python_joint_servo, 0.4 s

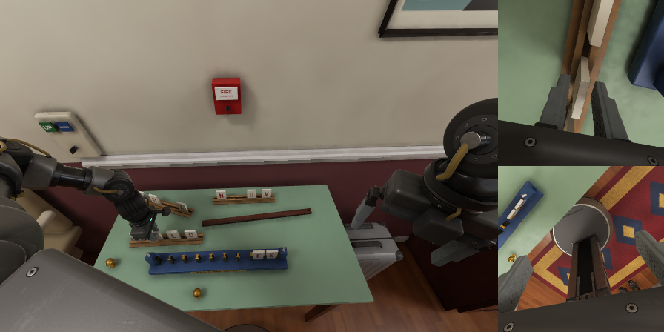R joints 141 23 -112 138 -54 31 -144, 363 -151 469, 0 0 -100, -18 -98 0, 110. L joints 74 70 -124 105 -42 -17 51, 341 494 57, 0 0 -100, -92 -38 0, 24. Torso joints 907. Head 20 45. Camera 146 28 786, 66 24 -71, 34 -94 0
right.servo_j([2.469, 0.395, -1.957, 2.407, -0.944, 0.534, -2.511])
right.gripper.move(0.110)
left.servo_j([1.289, 1.227, -2.167, 1.835, -0.731, -0.297, 0.897])
left.gripper.move(0.024)
torso.move(0.907)
head.move(0.350, 0.785)

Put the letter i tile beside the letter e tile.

right.servo_j([2.469, 0.395, -1.957, 2.407, -0.945, 0.534, -2.512])
left.servo_j([1.291, 1.228, -2.166, 1.834, -0.735, -0.295, 0.897])
left.gripper.move(0.000)
